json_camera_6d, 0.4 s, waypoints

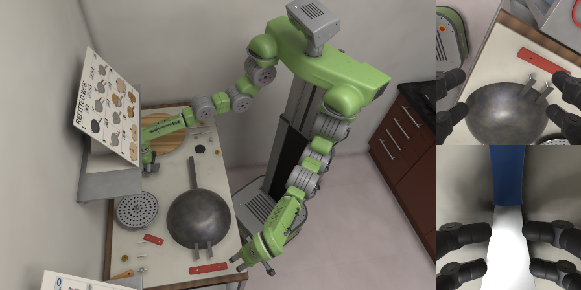R -353 115 1568, -2 63 78, 4 -77 63, 24, tips 18 -20 129, 18 19 131, -18 26 129, -18 -27 130. L 101 396 1091, -17 45 88, -81 45 -38, 78, tips 18 47 147, 18 -47 147, -18 -47 147, -18 46 147. Base. Camera 1327, 2 -63 -78
{"right": {"position": [-0.353, 0.115, 1.568], "rotation": [-0.999, -0.049, 0.009, 0.043, -0.775, 0.631], "gripper": 0.024, "thumb": [0.018, -0.020, 0.129], "index": [0.018, 0.019, 0.131], "middle": [-0.018, 0.026, 0.129], "ring": [-0.018, -0.027, 0.130]}, "left": {"position": [0.101, 0.396, 1.091], "rotation": [0.569, 0.770, -0.289, -0.805, 0.451, -0.385], "gripper": 0.078, "thumb": [0.018, 0.047, 0.147], "index": [0.018, -0.047, 0.147], "middle": [-0.018, -0.047, 0.147], "ring": [-0.018, 0.046, 0.147]}, "base": [0.000, 0.000, 0.000]}

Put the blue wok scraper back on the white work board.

{"right": {"position": [-0.353, 0.117, 1.567], "rotation": [-0.999, -0.050, 0.007, 0.043, -0.775, 0.631], "gripper": 0.021, "thumb": [0.018, -0.020, 0.130], "index": [0.018, 0.016, 0.128], "middle": [-0.018, 0.022, 0.129], "ring": [-0.018, -0.022, 0.129]}, "left": {"position": [0.101, 0.396, 1.091], "rotation": [0.569, 0.770, -0.288, -0.805, 0.451, -0.385], "gripper": 0.079, "thumb": [0.018, 0.047, 0.147], "index": [0.018, -0.047, 0.147], "middle": [-0.018, -0.047, 0.147], "ring": [-0.018, 0.047, 0.147]}, "base": [0.000, 0.000, 0.000]}
